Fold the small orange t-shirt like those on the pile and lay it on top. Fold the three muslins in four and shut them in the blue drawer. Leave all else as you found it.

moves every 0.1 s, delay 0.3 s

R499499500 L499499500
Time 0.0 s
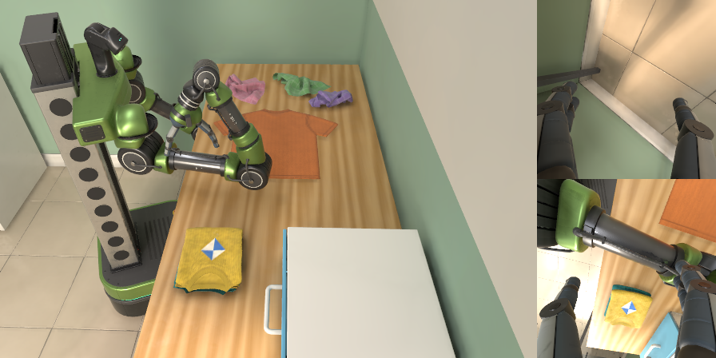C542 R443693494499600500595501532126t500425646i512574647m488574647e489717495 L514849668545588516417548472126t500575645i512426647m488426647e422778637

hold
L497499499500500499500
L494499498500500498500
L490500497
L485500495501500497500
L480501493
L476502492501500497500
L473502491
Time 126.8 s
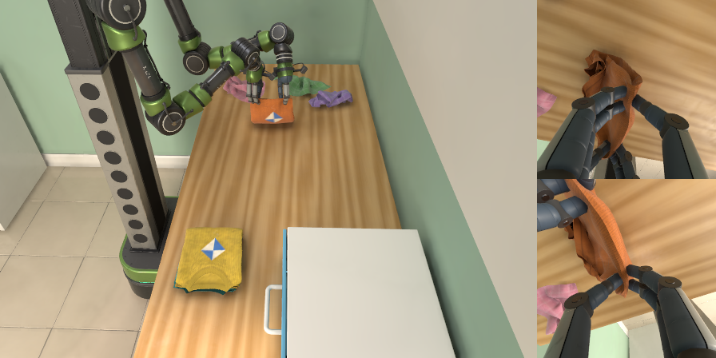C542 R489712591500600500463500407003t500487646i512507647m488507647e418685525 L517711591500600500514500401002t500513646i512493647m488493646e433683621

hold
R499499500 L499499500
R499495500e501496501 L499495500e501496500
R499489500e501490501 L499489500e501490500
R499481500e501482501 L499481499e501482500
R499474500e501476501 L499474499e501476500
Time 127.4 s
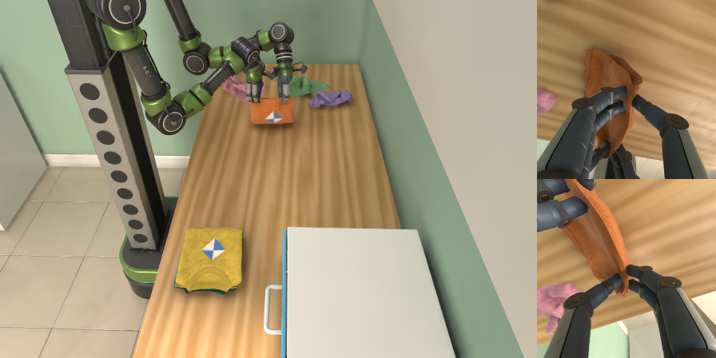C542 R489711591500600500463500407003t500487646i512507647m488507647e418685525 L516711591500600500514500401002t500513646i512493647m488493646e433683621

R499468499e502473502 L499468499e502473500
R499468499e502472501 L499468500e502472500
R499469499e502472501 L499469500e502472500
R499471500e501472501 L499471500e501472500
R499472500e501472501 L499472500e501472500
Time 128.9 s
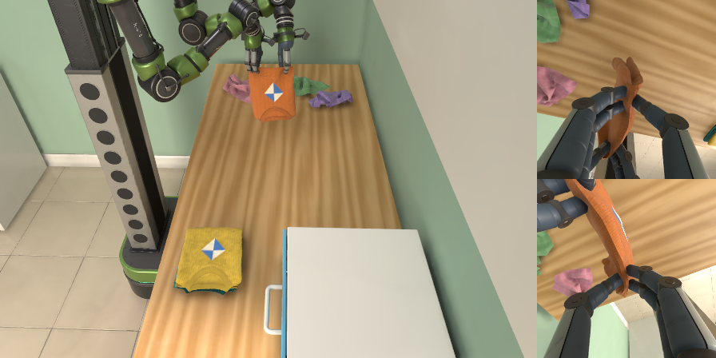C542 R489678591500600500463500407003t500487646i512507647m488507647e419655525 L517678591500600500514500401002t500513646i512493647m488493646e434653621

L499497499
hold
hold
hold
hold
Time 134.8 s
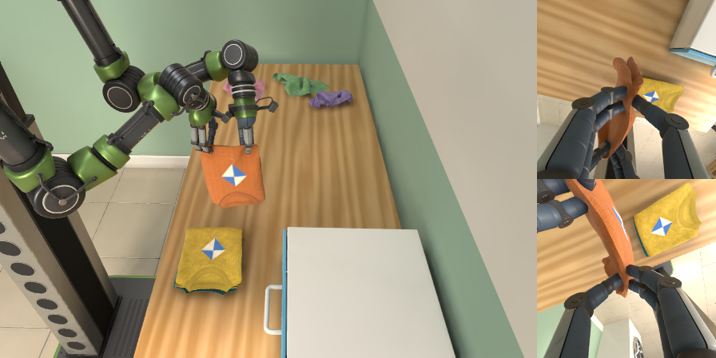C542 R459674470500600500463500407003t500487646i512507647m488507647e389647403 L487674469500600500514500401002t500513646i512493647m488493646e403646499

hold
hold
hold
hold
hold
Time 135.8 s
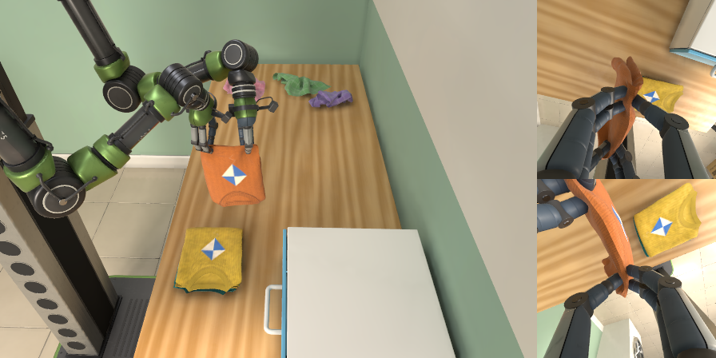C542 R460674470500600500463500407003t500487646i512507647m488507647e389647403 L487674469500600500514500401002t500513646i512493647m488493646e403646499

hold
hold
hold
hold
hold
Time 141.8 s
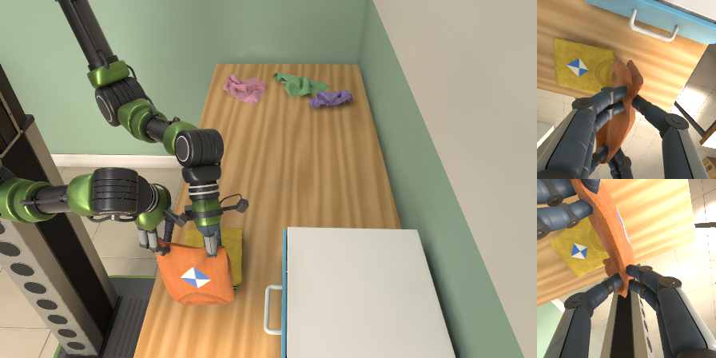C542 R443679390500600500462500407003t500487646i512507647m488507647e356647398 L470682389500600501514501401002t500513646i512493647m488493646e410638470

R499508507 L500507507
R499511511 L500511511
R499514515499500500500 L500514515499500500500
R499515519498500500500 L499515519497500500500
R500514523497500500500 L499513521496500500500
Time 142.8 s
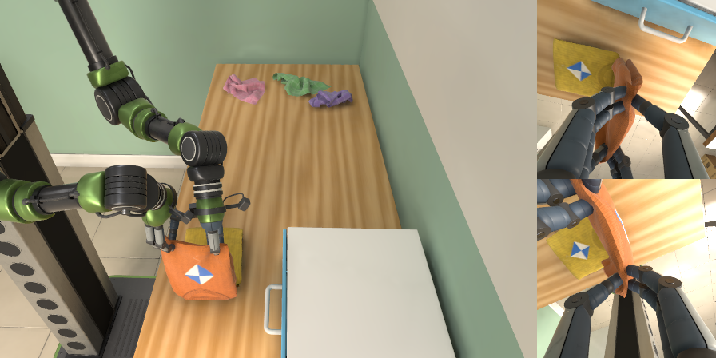C542 R443687398500600497462497407003t500487646i512507647m488507647e353646396 L470689397500600497514497401002t500513646i512494647m488493646e406641477

R500512525496500499500 L500512524495500500500
R500513524495500499500 L500513523495500500500
R500514524495500500500 L500514523495500500500
R499515523495500500500 L500514523495500500500
R499516523495500500500 L500515522495500500500
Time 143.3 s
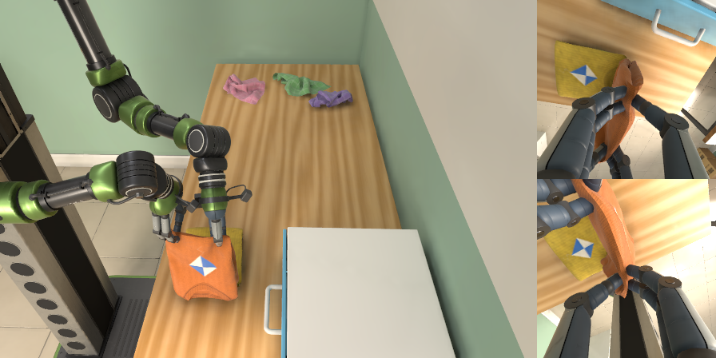C542 R443691408499600490462491408003t500487646i512507647m488507647e352646390 L471693406500600490514491401002t500513646i512494647m488493646e402644485

R499517523495500500500 L500515522495500500500
R500516523495500500500 L500516521495499500500
R500516522495500500500 L499516521494499500500
R500517522495500500500 L499516521494500500500
R499517521495500500500 L499517521495500500500i500519490
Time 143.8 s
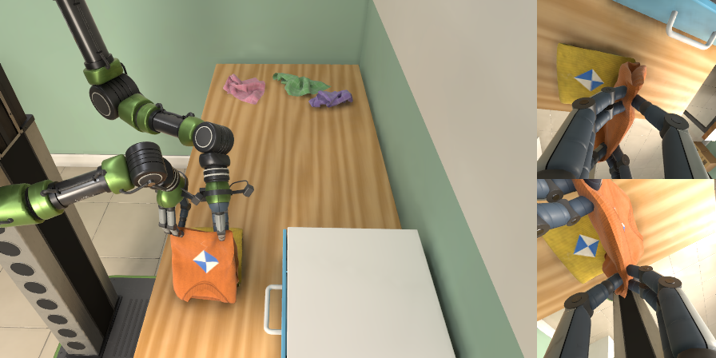C542 R444698418499598482462483409003t500488646i512508648m488507647e356646386 L471700416499598483514483402002t500513646i512494647m488493646e397646491

R500517521495500499500 L500517521495500500500
R499517521495500500500 L500517521495500500500
R500518521495500500500 L500517520494500500500
R499518521495500500500 L500517520494500500500
R500518521494500500500 L500517520493500500500
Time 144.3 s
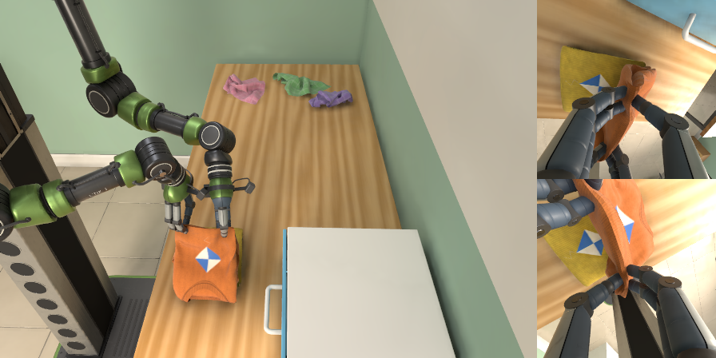C542 R444706427499597474462476411003t500488645i512508648m488507647e362647385 L471707424499597475514476404002t500513646i512494647m488493646e393648496

R499518520494500500500 L499518520494500500500
R500519520494500500500 L499518519494500500500
R499519520494500500500 L499518519494500500500
R500519520494500500500 L500518519494500500500
R499519520494500500500 L500518519494500500500
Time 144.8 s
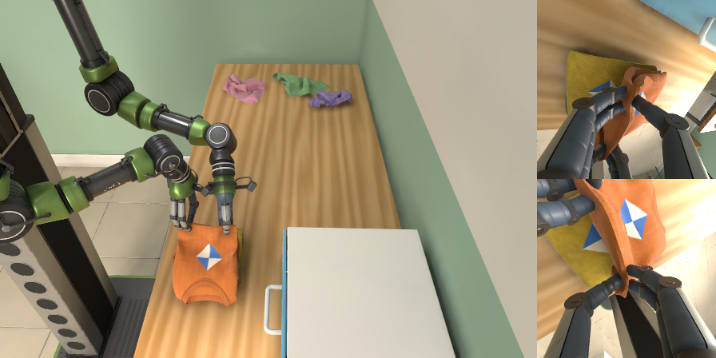C542 R445713435498594466463468413002t500488645i512508648m488507648e369648388 L472714433499594466514467407002t500513646i512494647m488493646e391648498

R500519520494500500500 L500518518494500500500
R500518520495500500500 L500518519493500500500
R499519520494500500500 L500518519493500500500
R499518519494500500500 L500518519494500500500
R500517518495500500500 L500517517494500500500
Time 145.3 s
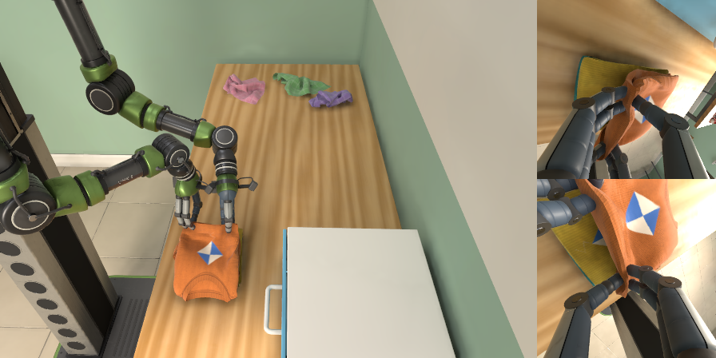C542 R445722443498590457463460416002t500488645i512508648m488507648e377649394 L472722440498591458514459410002t500513646i512494646m488494646e392648500

R500515516496500500500 L500514515495500500500
R499511512496500500500 L500511511496500500500
R499508508 L499507508
L499504504
hold
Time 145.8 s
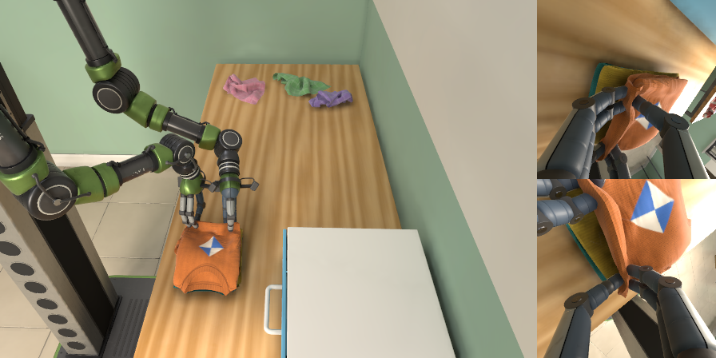C542 R445729450498587451463453420002t500488645i512508648m488508648e385648403 L472729447498587451514451414001t500513646i512495646m488494646e396647501

hold
hold
hold
hold
R499500501
L499500501
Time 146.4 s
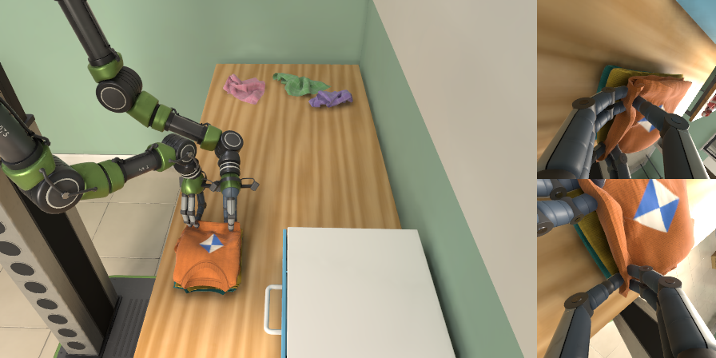C542 R445731453498585448463451421002t500488645i512508648m488508648e387647405 L472731450498586448514449415001t500513646i512495646m488494646e398647501

hold
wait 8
R500500501499500500500 L500500501498499500500
R500501502 L501500502497499500500
R501501503497499500500 L501501503496500500500
R501501503497499501500 L502501504495500500500
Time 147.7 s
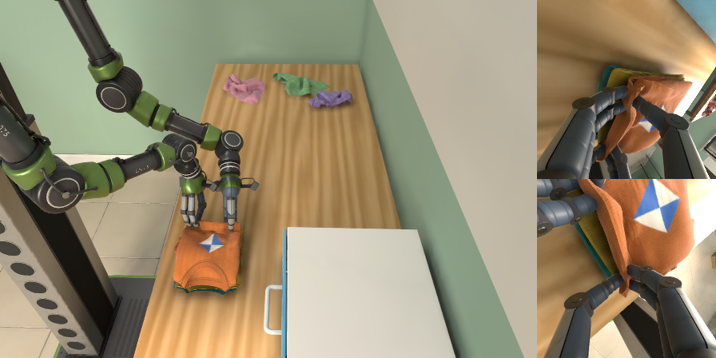C542 R445731453498585448463451421002t500488645i512508648m488508648e387647406 L472731450498586448514449415001t500513646i512495646m488494646e398647501

R501501503497499501500 L502501505496500500500
R501501503498499501500m500479489 L502501505496500500500i500518491m500516492
R501502502t500515492i500488493m500488493 Lt500483491i500510494m500509495
R500502501499500500500t500500498i500503497m500504497 L500501502t500499498i500494499m500494500
R500501502t500488501i500514499m500514499 L499501502t500511500i500483500m500484501
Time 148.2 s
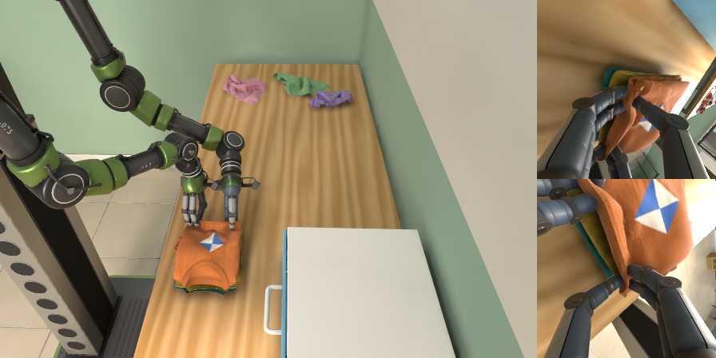C542 R446732454498583445464448422002t500488645i512508648m488508648e389647408 L473732451498583444515445418001t500513646i512495646m488494646e400647502

R500501502t500486501i500516499m500516499 L498501502t500513500i500482500m500483501
R500501502t500486501i500515500m500515500 L498501502t500514501i500484501m500485501
R500501502t500494500i500507500m500507500 L498501502t500506500i500493500m500494500
R500501501t500499500i500502500m500501500 L499501502t500501500i500499500
R500501501 L499501502m500501500
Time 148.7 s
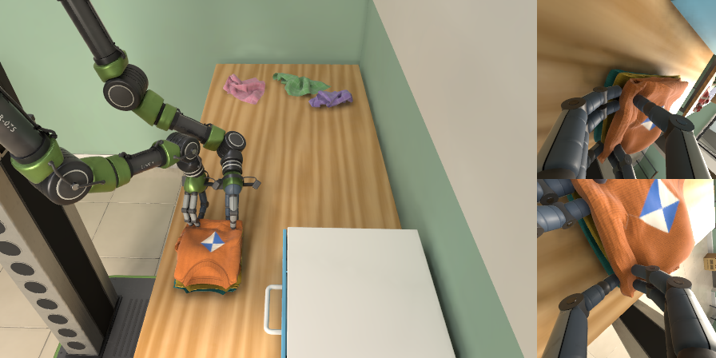C542 R446733455498583444465447423021t500480645i512518646m488518646e390646410 L473732452498581442515443419021t500520645i512482646m488482646e402646502

R500501501 L499501502
R500501502 L498501502t500499500
R500501502
R500501502 L499501502
R500500503 L499501503
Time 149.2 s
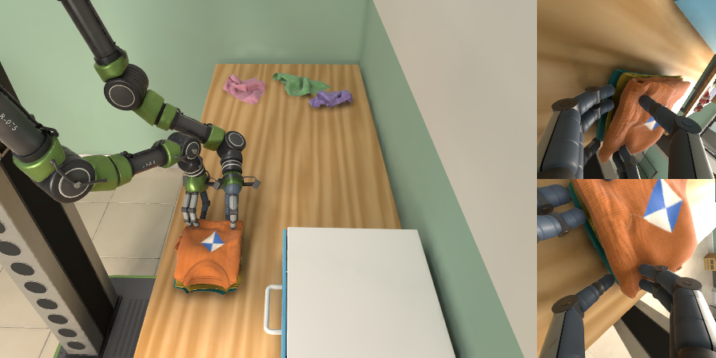C542 R447733456498583444465447423033t500475645i512525646m488524646e391646411 L473733453498581442515443419033t500526645i512476646m488476647e402646502

R500499506 L499500505
R500497511 L499498510
R500495515 L500496514
R500492516503499500500 L500493517502500500500
R499490514505499500500 L500491518504500500500
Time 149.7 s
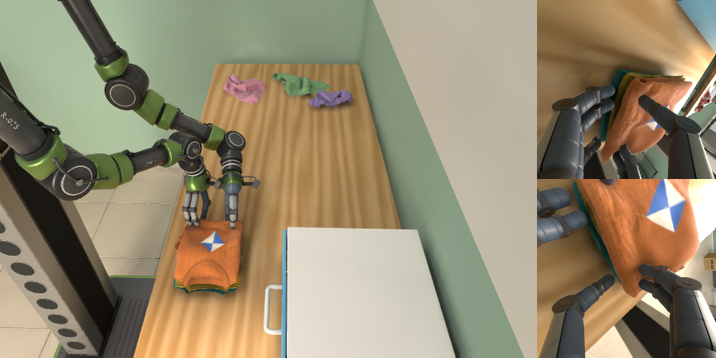C542 R447734457498583444465447423032t500475645i512525646m488524646e392645413 L473734454498581442515443419032t500525645i512476646m488476647e403646502

R499487511508498501500 L500488516506500500500
R499486508510498501500 L500485512508500500500
R499484505510498501500 L501482509509500499500
R499483502510498501500t500495500i500504500m500505500 L502481507510500499500t500504500i500496500m500496500
R499481501510498501500t500491500i500508500m500509500 L504479505510500499500t500509500i500491500m500491500
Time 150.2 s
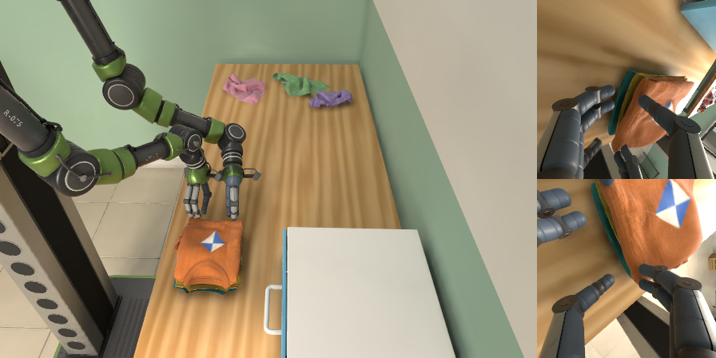C542 R447731463498585447466450420032t500475645i512525646m488524646e392645414 L473731462498583445515446417032t500525645i512476646m488476647e400647504

R499481499511498500500 L504479504510500500500
R500479497511498500500 L505479502510500500500
R499479494511498500500 L506479501510500500500
R499477491510498500500 L507478500510500500500
R498476488510498500500 L508476500510500500500
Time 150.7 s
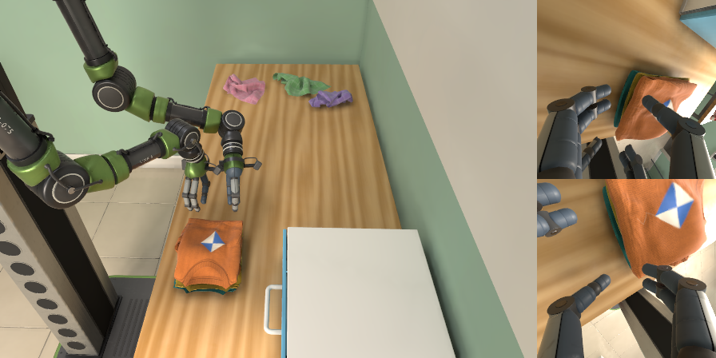C542 R447724465498592461469462413046t500468645i512531646m488531646e388647407 L475724465499590457514457411045t500532646i512469646m488469647e393648503

R499475486510498500500 L508476499509500499500
R498476484510498500500 L509475499509500499500
R498476483509499500500 L509475497509500499500
R498477482508499500500 L510475497509500500500
R499478483507499500500 L510478496508500500500
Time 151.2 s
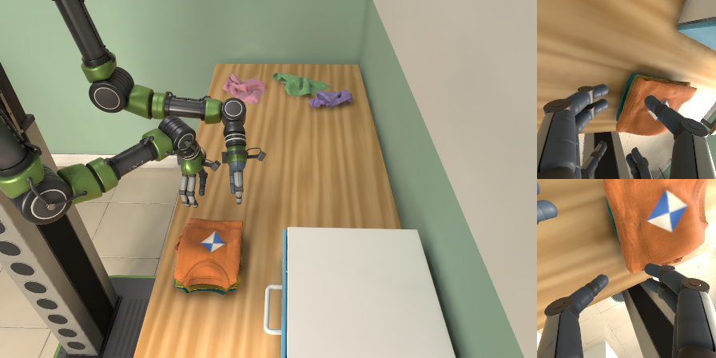C542 R447714462499597475471476407049t500466645i512533646m488533646e382648398 L478715466499595470514470406050t500534645i512467646m488467647e392648502

R499481484506499500500 L509481496507500500500
R499486488505499500500 L506485496506500500500
R498490492 L504489497
hold
hold
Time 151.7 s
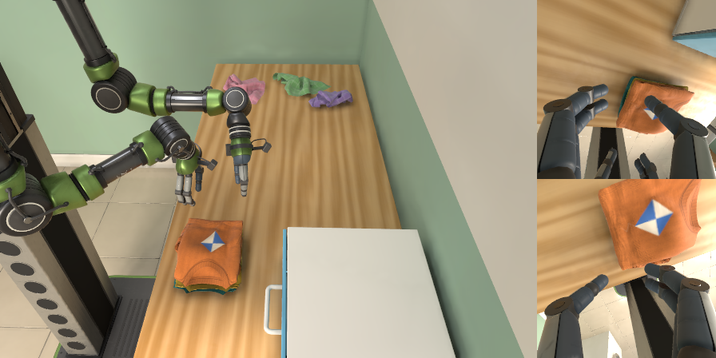C542 R447705455500599487473488404050t500466645i512533646m488533646e375649392 L482705465499598482514482403050t500534645i512467646m488467647e394648501

hold
hold
R497500497501501500500t500508500i500492500m500492500
R494501493502502500500t500512500i500489500m500489500
R487502486503503500500t500512500i500489500m500489500
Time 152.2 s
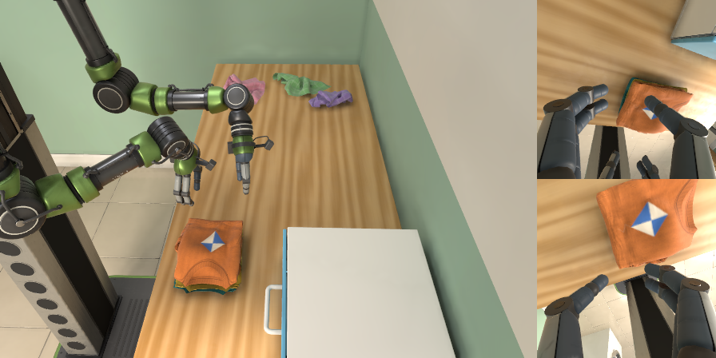C542 R447703453500599490474490404050t500466645i512533646m488533646e373649390 L484703464499599485514485402050t500534645i512467646m488467647e396647501

R481504480504505500500t500501500i500500501m500500501
R474506474505507500500t500506498i500495499m500495499
R470507470507508500500t500503500i500497500m500497500
R468509468507509500500i500495500m500495500 L499499500
R468510468508510499500t500499500i500499500m500499500
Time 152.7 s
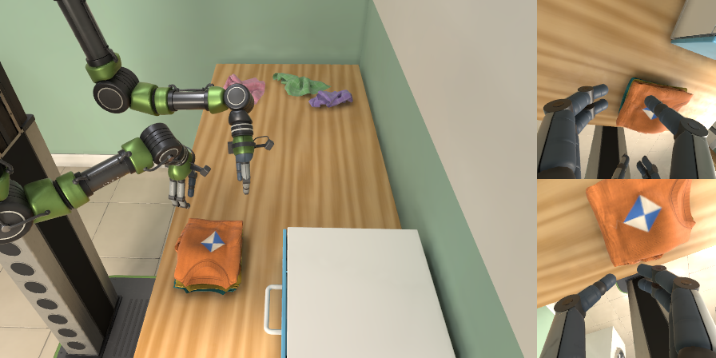C542 R443704449499600494470494405031t500476645i512524647m488524647e368648387 L484703464499599485514485402050t500534645i512467646m488467647e396647501

R468512468508511499500t500509497i500493498m500493498
R468513469509512500500t500501500i500498500m500498500
R470514472508513501500t500505499i500496499m500496499
R473514476507514503500t500508497i500493498m500493498
R476515480506515504500t500498501i500501501m500501501
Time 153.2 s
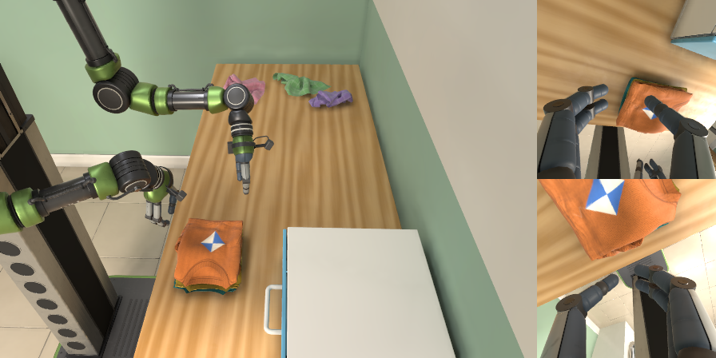C542 R430708436500600505457504410017t500483644i512517646m488518646e349644377 L484703464499599485514485402050t500534645i512467646m488467647e396647501

R478515482506515505500
R480516484506515505500t500493503
R481516485506515505500
R482517486505515505500
R483519486505515505500
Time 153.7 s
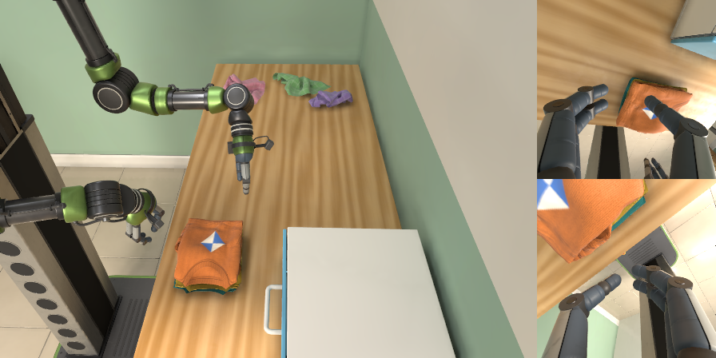C542 R419714427497599516439511422016t500483645i512516646m488517646e333637377 L484703464499599485514485402050t500534645i512467646m488467647e396647501

R485521486505515505500
R486524486506515506500
R487529487506514506500
R489533487506513506500
R491535489505512505500
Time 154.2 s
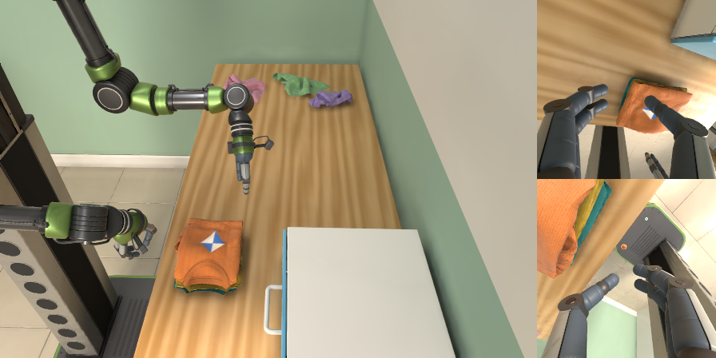C542 R412722421494597525422511438019t500481645i512517647m488518647e325634384 L484703464499599485514485402050t500534645i512467646m488467647e396647501

R493533490504510504500
R495527493502507503500
R497519495501505502500
R498510497
hold
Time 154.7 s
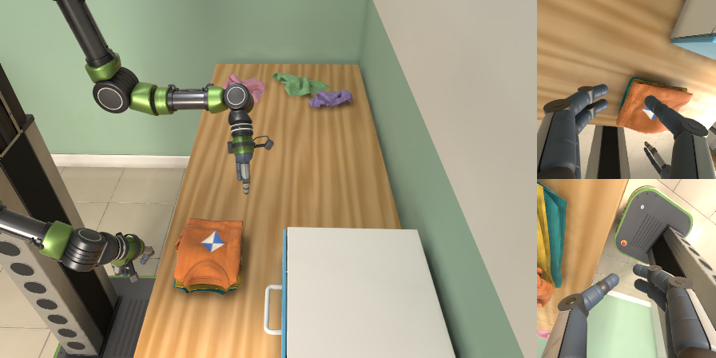C542 R408736417492594534412509453019t500481645i512517647m488518647e327635398 L484703464499599485514485402050t500534645i512467646m488467647e396647501

R498501500500500500500
hold
hold
hold
R500496501500499500500t500492500i500509500m500508500 L499498501
R501492502499498499500t500490500i500511500m500510500 L499496503501500499500
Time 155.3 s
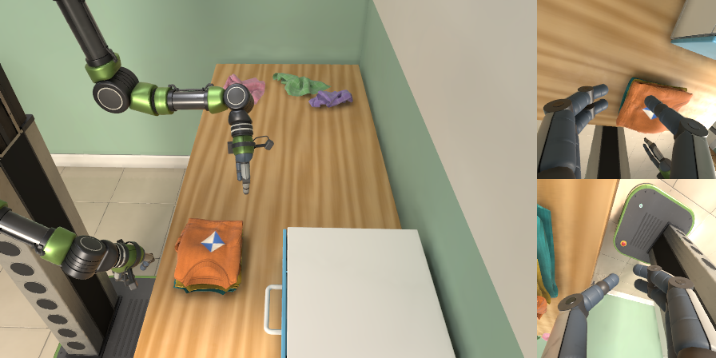C542 R408739416491593535411508456019t500481645i512517647m488518647e329636401 L484703464499599485514485402050t500534645i512467646m488467647e396647501

R503484504498497498500i500509500m500509500 L499492507501500498500
R505477506498495497500 L499488510501500497500
R507470508497493496500 L499485513501500496500
R509465509496492495500 L499482515502499495500
R510463511496491494500 L499481516502499495500
R511462512496491494500 L498480517502499495500
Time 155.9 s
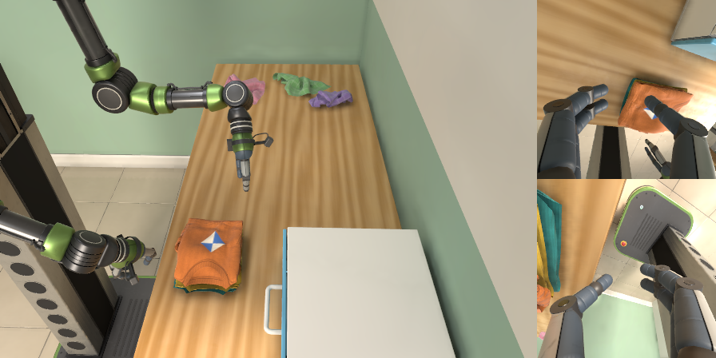C542 R409735417492594533412509453038t500471646i512527647m488527647e327635397 L484701466501599486514486402050t500534645i512467646m488467647e395648501

R513463513496491494500 L498481517502500495500
R514463514496490493500 L499481517502500495500
R516465515497490493500 L499481516502500495500
R517466515498489492500 L499480517502500495500
R519467516498489492500 L499480517501500495500
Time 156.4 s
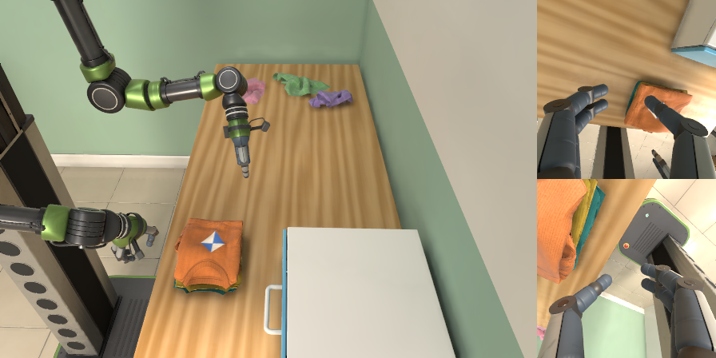C542 R414720421496596526420512442039t500471646i512528647m488528647e324633386 L484693473508599488514487402050t500534645i512467646m488467647e391648502

R520468516498489492500 L499480517501500495500
R521468517498489492500 L499481517502499495500
R522469516498489492500 L499481517502499495500
R522470517498489492500 L499481517502499496500
R523470517498490492500 L499480517502500496500
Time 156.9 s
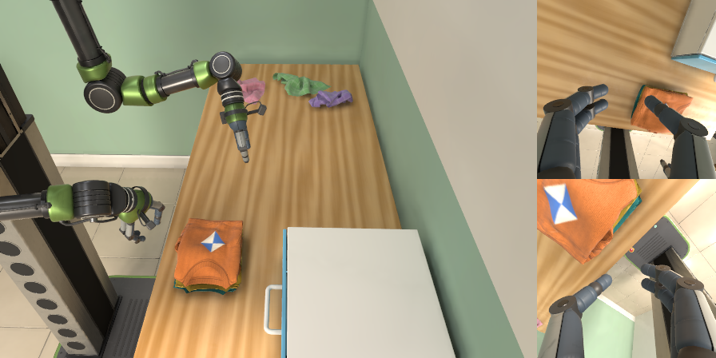C542 R421706427503598522431518430039t500471646i512528647m488528647e328634378 L484685480516598490513488402050t500534645i512467646m488467647e388648503

R522470517498490492500 L499480516502500495500
R522470517498490492500 L499481517502500495500
R521470517498489492500 L498481516502499495500
R520470518498490492500 L498480517502499495500
R520469518498490492500 L498480517502500495500
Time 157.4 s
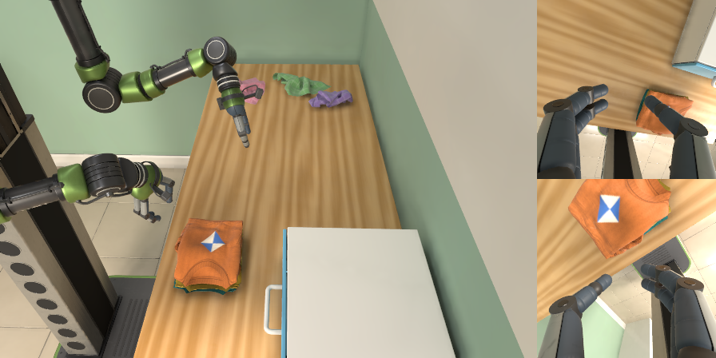C542 R431694434511597520445522419039t500471646i512528647m488528647e336638376 L484677487522597493513490401050t500534645i512467646m488467647e386649503

R519468518498491493500 L499480517502500495500
R519468518498492493500 L499481516502500495500
R519469519498492493500 L499481516501499495500
R518469519498492492500 L499480517501499495500
R517469519498492492500 L499481516502500495500
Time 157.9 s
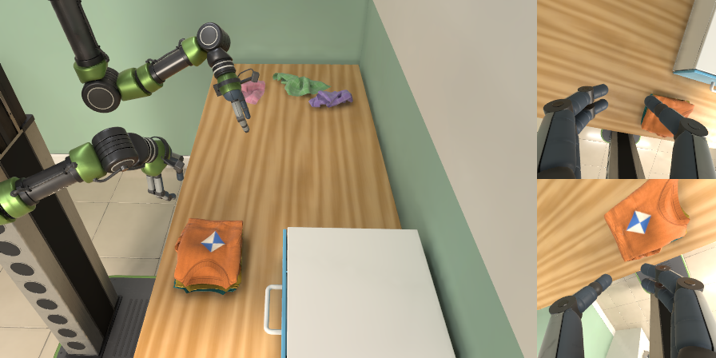C542 R441681441519596519460525412039t500471646i512528647m488528647e346643378 L484669494530595495513491401050t500534645i512467646m488467647e385649504

R516471518498493493500 L499482515502500495500
R514475516498493494500 L498484513502500496500
R511481512498495495500 L498487510
R507487508499496497500 L498491507501500498500
R503492505 L499495504
